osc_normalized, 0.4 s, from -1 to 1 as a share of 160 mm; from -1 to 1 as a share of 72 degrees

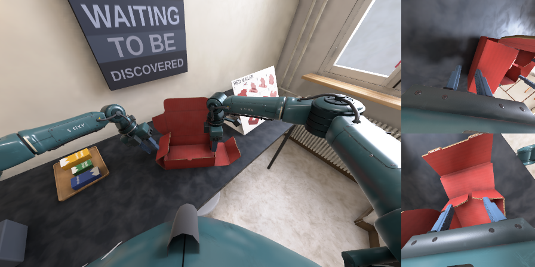R 532 -101 74, 3 0 -100, -100 4 -3, 69. L 519 170 73, 0 -42 -91, 4 -91 42, 33. Base. Camera 109 -7 517, 74 -6 -67, -9 -100 0

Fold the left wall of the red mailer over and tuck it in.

[0.000, 0.000, 0.000, 0.000, 0.000, 0.000, -0.27, 0.006, -0.193, 0.024, -0.003, -0.012, -0.025, 0.40, 0.000, 0.000, 0.000]
